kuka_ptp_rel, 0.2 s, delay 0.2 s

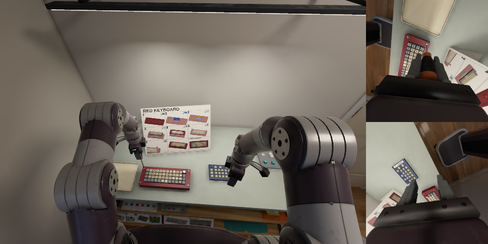R joints -1 -2 50 103 0 30 -70, 357 -182 1111, -1 0 -100, -94 33 1, 50. L joints 9 37 31 78 0 34 -90, 492 261 1039, 0 0 -100, 99 17 0, 30. Torso joints 891. Base. Head 4 45. Camera 24 6 1769, 70 4 -71, 6 -100 0

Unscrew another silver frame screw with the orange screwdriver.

R: PTP_REL {A1 -0.02, A2 0.07, A3 -0.01, A4 -0.07, A5 -0.01, A6 0.03, A7 0.03}
L: PTP_REL {A1 0.08, A2 0.46, A3 0.34, A4 -0.14, A5 0.17, A6 -0.98, A7 11.74}
L: GRIP(0.0)
